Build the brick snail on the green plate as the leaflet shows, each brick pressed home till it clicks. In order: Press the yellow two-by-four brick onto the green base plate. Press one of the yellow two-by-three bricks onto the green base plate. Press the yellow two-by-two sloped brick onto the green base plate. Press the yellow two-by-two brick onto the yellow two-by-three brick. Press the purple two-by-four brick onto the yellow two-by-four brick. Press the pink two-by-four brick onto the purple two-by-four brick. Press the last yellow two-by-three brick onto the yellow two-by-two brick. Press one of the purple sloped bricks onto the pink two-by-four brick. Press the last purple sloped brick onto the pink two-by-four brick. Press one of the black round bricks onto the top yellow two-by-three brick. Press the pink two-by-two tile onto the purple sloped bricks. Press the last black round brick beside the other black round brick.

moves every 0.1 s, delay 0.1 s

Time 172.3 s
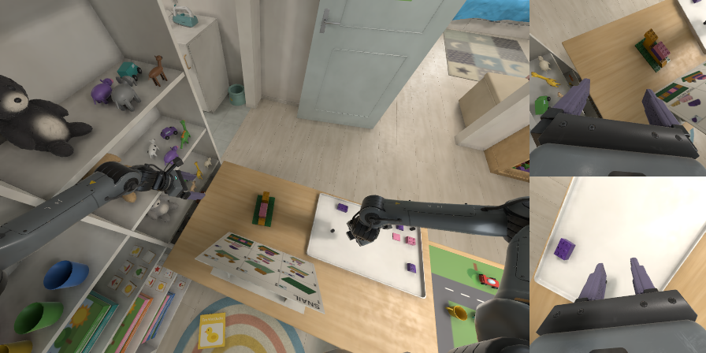C560 R607697288532594509527500404045e638581267 L432664331549583527553496415094e387571244

R558503471500519500500
R557503472500518500500
R557504471500517500500
R557505471500517500500
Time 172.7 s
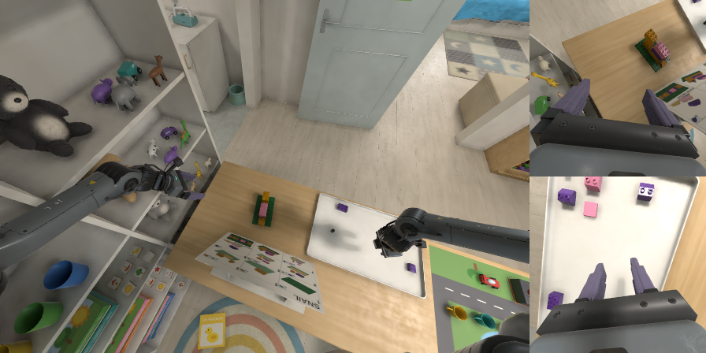C560 R632699275533595500500500400045e648574249 L431664331549583527553496415094e387571244

R557506472500517500500
R555507473500516500500
R549508475500513499500
R541509479500510500500
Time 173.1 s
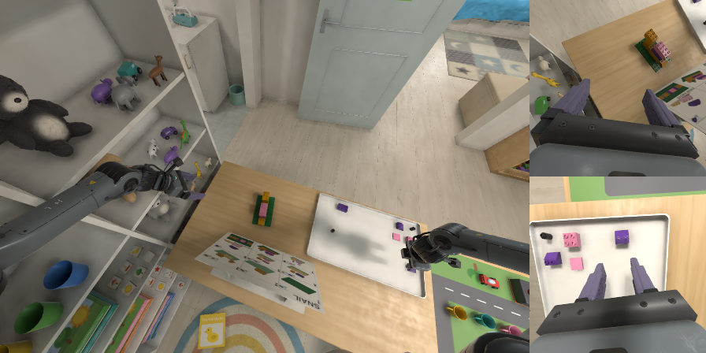C560 R656702264532594492476500403045e652569239 L432665331549583527553496415094e387571245

R528510486500507500500
R517509492500504500500
R507507497
R503503498
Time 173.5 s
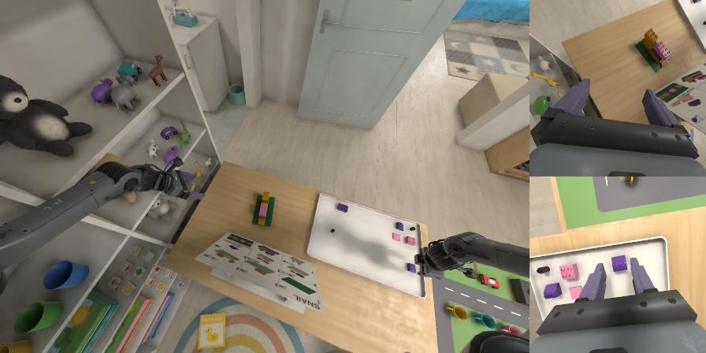C560 R665706259531594490469500405045e651570240 L431664331549583527553496415094e387571245

R501501499
R500500500
hold
hold
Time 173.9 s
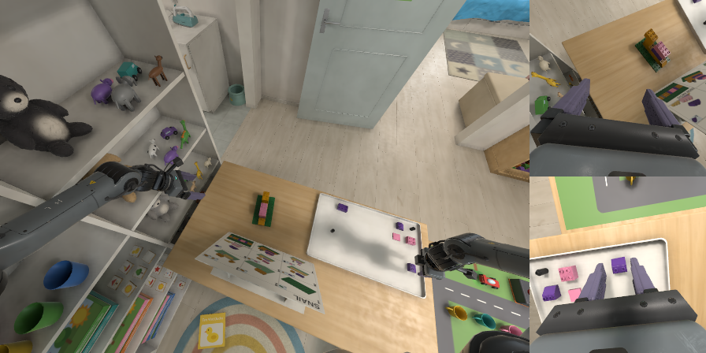C560 R665706259531594490469500405045e651570240 L432665331549583527553496415094e387571245

R500508500
R500516500500499500500
R499520501
R500520500
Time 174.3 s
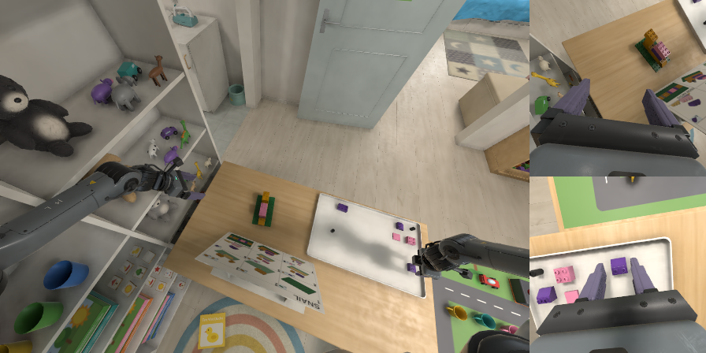C560 R665712259531594490470500405045e650574245 L431665331549583527553496415094e387571245

R500517500
R500512500
R500506500
R500502500
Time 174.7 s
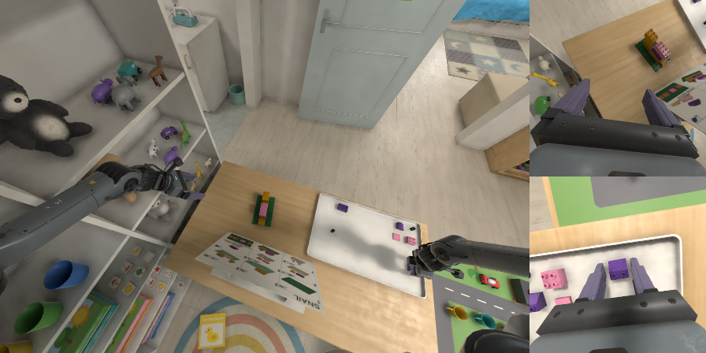C560 R665717259531594490470499405045e648578249 L432665331549583527553496415094e387571245

hold
hold
R500500500500499500460
R500500500500499500460
R500500500500500500460
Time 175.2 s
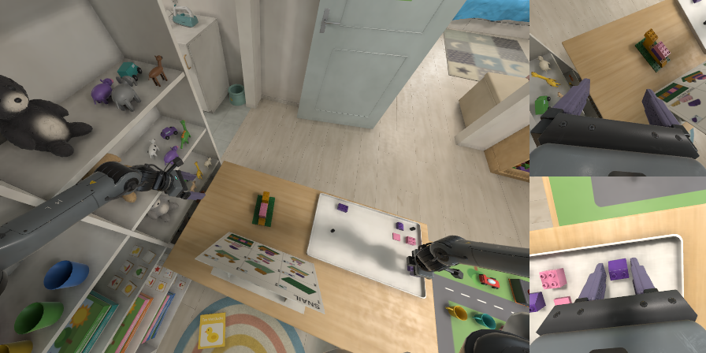C560 R665718259531594490471500404045e648578249 L432665331549583527553496415094e387571245

hold
hold
R500500500500500500462
hold
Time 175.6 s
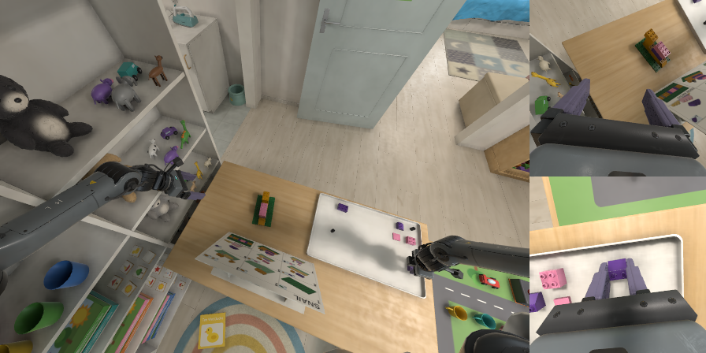C560 R665718259531594490471500404031e648578249 L432665331549583527553496415094e387571245

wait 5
R500488500
R497475501
R486469506500496500500
R470470513500491500500
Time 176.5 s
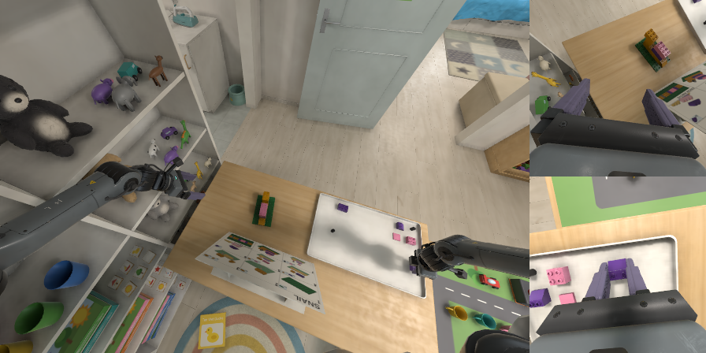C560 R664710260532594490472500404031e651572242 L432665331549583527553496415094e387571245

R455476519500487500500
R446482523500485500500
R442486525500484500500
R441489525500483500500
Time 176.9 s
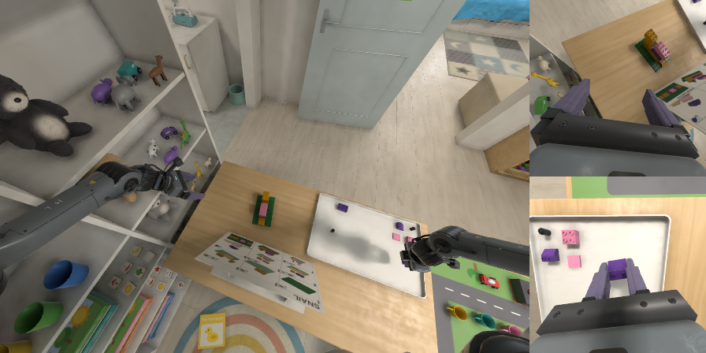C560 R644700268533594497491500400031e651571243 L432665331549583527553496415094e387571245

R440491526500482500500
R440492526500482500500
R440492525500481500500
R441493525500481500500
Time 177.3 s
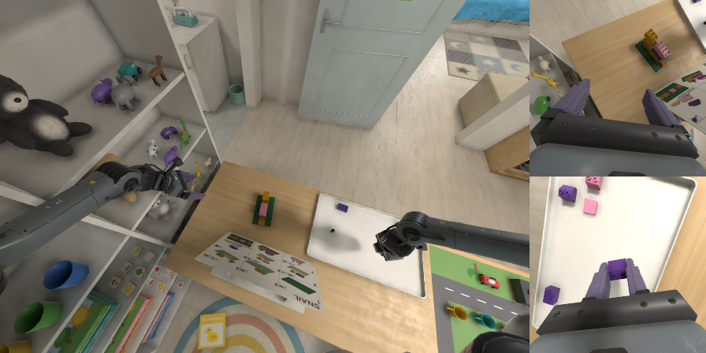C560 R618696279532594506518500402031e645579256 L432665331549583527553496415094e387571245

R441494525500481500500e470519544
R440495525500481500500
R441495525500481500500
R441496524499481500500
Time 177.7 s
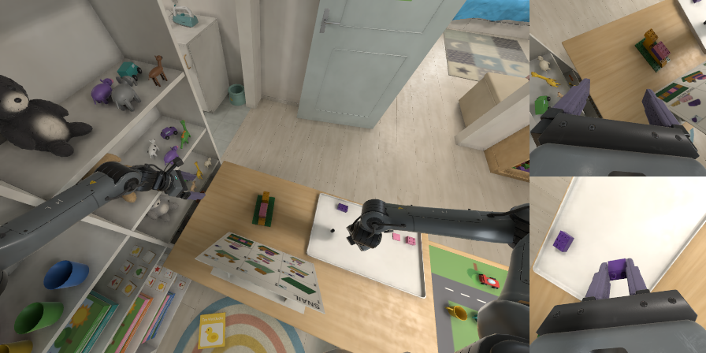C560 R591693290529594515546500411031e631587275 L431665331549583527553496415094e387571245

R440497525500480500500e454509540
R439497525500480500500e447497543
R440497525500481500500e445492539
R441497525500481500500
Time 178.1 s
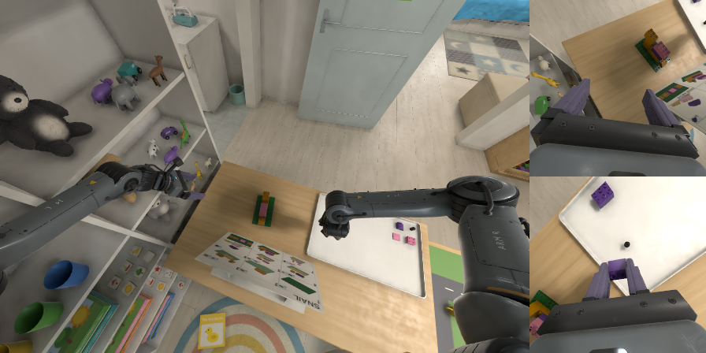C560 R568692299524594522568500427031e614588289 L432665331549583527553496415094e387571245

R441498524500482500500
R440499524500482500500
R439500524500482500500
R439500524500483501500e454501510
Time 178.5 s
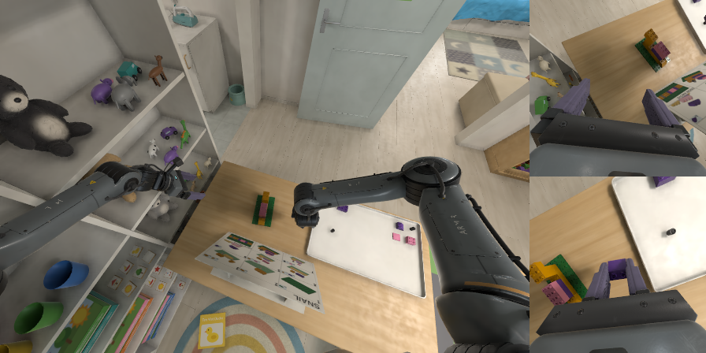C560 R538691311517594528587499451031e587589300 L432665331549583527553496415094e387571245

R440501524500484501500e454499508
R441502523501484501500
R447504520501486500500
R456506517500489500500
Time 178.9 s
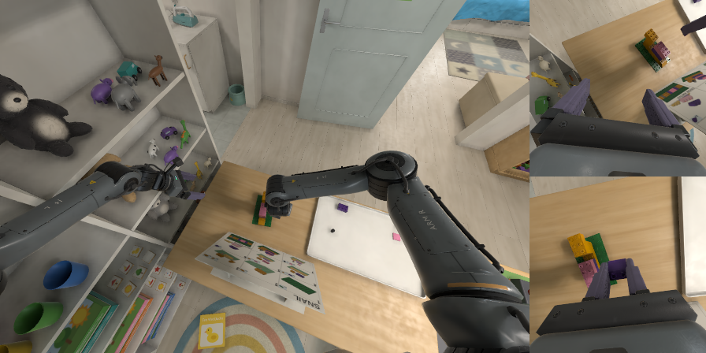C560 R512692321509594532597500474031e567589302 L431664331549583527553496415094e387571244

R469507512500493501500
R481507507500497501500
R492506504e494507497
R497503502
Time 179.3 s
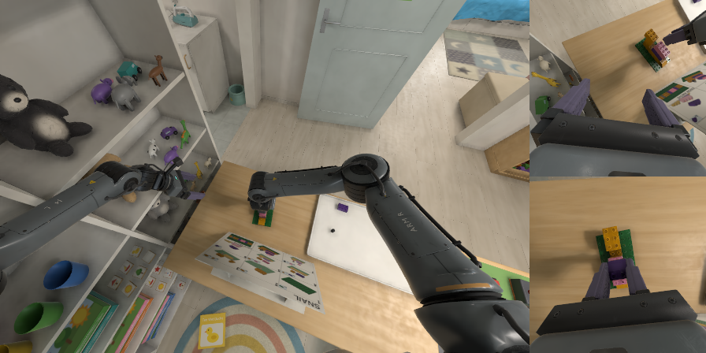C560 R500695326506594532599500483031e560592301 L432664331549583527553496415094e387571244

hold
hold
hold
hold
R500504499500499500500
